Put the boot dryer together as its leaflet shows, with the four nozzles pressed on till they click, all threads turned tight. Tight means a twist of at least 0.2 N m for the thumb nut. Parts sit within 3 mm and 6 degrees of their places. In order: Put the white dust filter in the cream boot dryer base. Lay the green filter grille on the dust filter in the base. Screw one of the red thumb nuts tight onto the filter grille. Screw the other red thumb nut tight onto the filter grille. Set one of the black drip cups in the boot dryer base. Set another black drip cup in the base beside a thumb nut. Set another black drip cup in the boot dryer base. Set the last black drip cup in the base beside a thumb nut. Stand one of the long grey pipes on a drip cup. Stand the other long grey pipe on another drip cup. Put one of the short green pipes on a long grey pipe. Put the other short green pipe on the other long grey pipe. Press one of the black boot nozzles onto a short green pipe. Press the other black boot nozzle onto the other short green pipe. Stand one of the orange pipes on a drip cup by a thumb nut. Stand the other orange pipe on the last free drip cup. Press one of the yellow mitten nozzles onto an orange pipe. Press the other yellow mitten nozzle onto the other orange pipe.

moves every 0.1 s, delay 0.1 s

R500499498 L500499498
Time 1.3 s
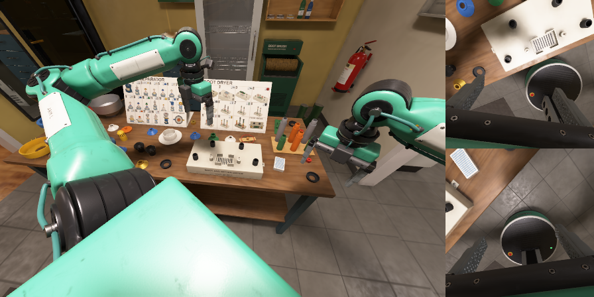C546 R573589314500600500575500434110e634545245 L477575365500600500575500434110e389544347 E542545

R505508492500504500500
R511523483500511500500
R518537474500517500500
R522544469501520500500
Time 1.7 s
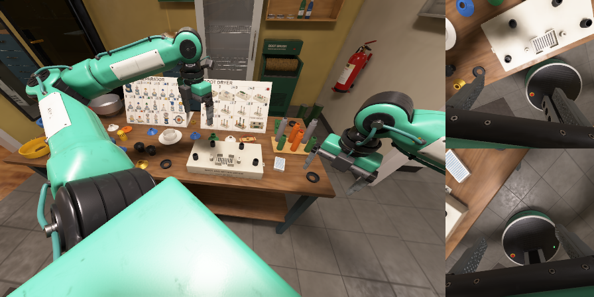C546 R576595310500600499568499427110e636548242 L477575365500600500575500434110e389544347 E542545

R522545468501521500500
R520543469500520500500
R517537474500517500500
R514530479500514500500
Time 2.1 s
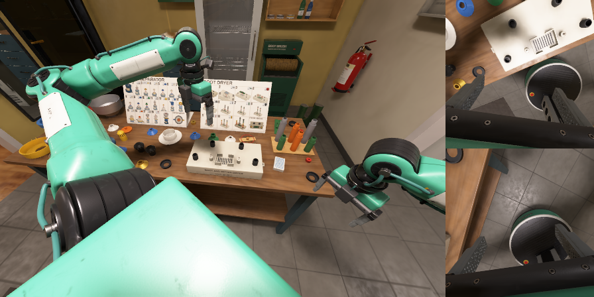C546 R584614298500600500544500410110e643558228 L477575365500600500575500434110e388544347 E542545

R509518486500509500500
L500499499
hold
hold
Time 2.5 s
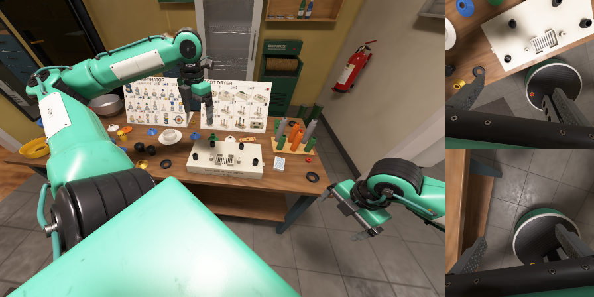C546 R587621293500600500534500406110e645563220 L477575365500600500575500434110e388544347 E542545

hold
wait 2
R501499498
hold
hold
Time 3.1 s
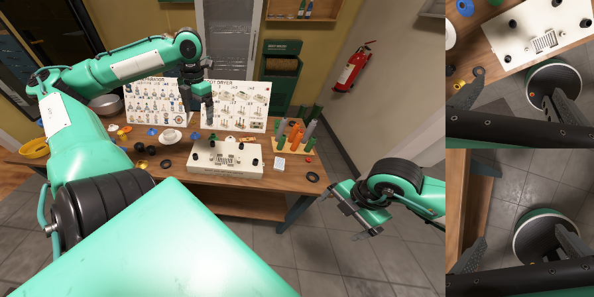C546 R588620293500600500534500406110e645563220 L477575365500600500575500434110e388544347 E542545

hold
B501499503
B504497511
B508494521
B513490532
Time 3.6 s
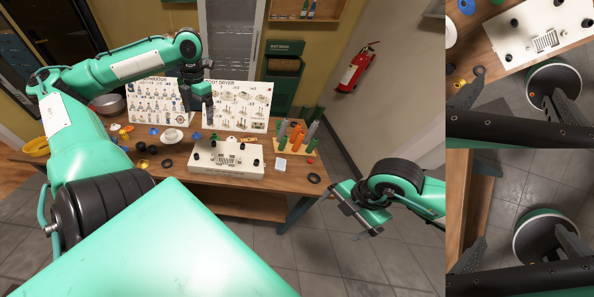C546 R588620293500600500534500406110e645563219 L477575365500600500575500434110e389544348 E542545

B517487543
B521485553
B524483560
B527481567
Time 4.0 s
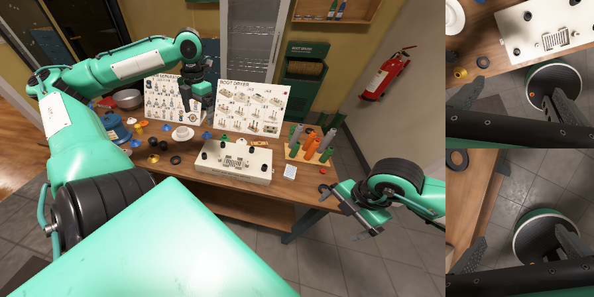C546 R588620293500600500534500406110e644563217 L477575366500600500575500434110e390544349 E542545

B529480574
B532479579
B533477582
R500499499 B534477584
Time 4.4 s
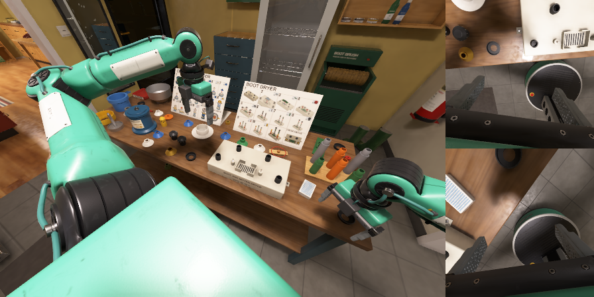C546 R588620293500600500534500406110e643563216 L477575366500600500575500434110e390544350 E542545

B533477583
B533478581
B531478579
B529480574
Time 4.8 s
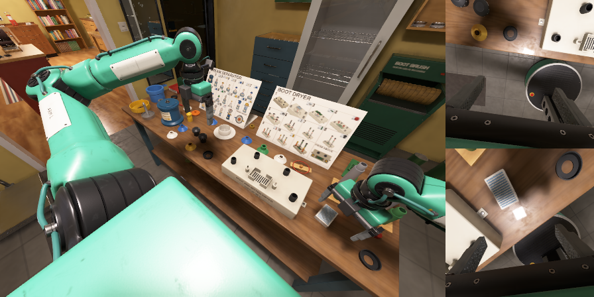C546 R588620293500600500534500406110e643563216 L477575365500600500575500434110e390544350 E542545

B526481566
B524483560
B520486551
B517488542
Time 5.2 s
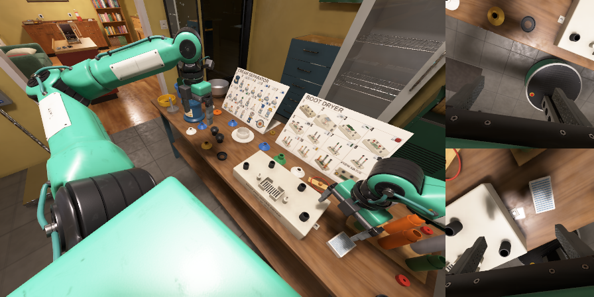C546 R587620293500600500534500406110e644563217 L477575365500600500575500434110e389544349 E542545

B512491531
B508494520
B503497509
hold
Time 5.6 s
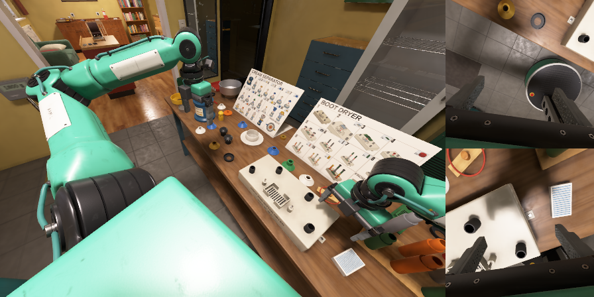C546 R587620293500600500534500406110e645563220 L477575365500600500575500434110e388544347 E542545

hold
hold
hold
E499500
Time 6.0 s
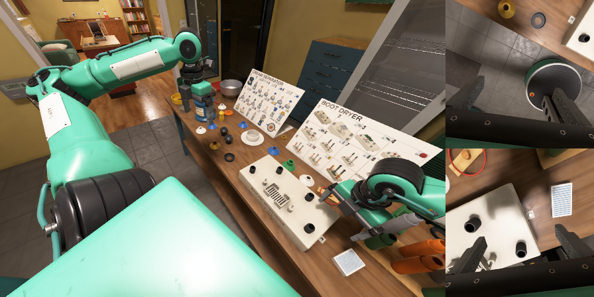C546 R588620293500600500534500406110e645563220 L477575365500600500575500434110e388544347 E542545

E485499
E459498
E424495
E392493
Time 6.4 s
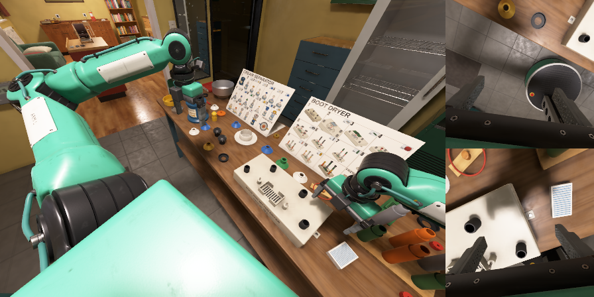C545 R582620300500600500542500409110e646563233 L465575363500600500581500441110e379544337 E537545

E369492
E359492
E364492
E383493
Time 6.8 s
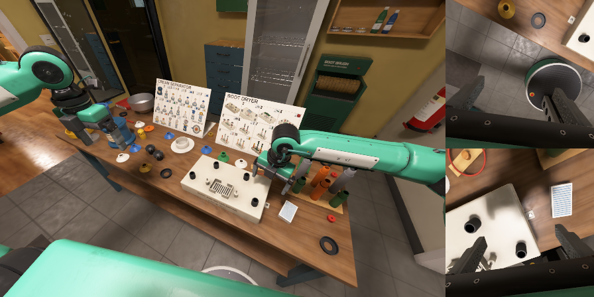C543 R535621332500600500583500444110e624563306 L402576327500600500600500490110e341545260 E506543

E415495
hold
hold
hold
